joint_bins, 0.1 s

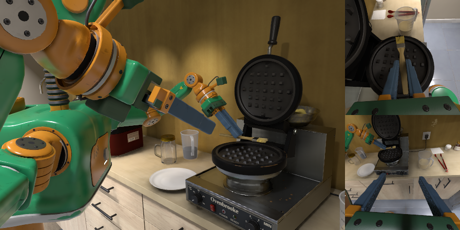R joints 70 84 -7 108 -53 89 6, 320 -204 417, 56 66 -50, 68 -71 -18, 80. L joints 67 54 -31 84 -96 85 -17, 498 225 258, 55 -44 -71, -62 -79 1, 16. Torso joints 854. Camera 316 -559 495, -2 98 -21, 100 1 -5

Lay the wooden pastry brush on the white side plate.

128 129 128 129 129 128 128 255 114 147 137 149 135 123 141 0 128
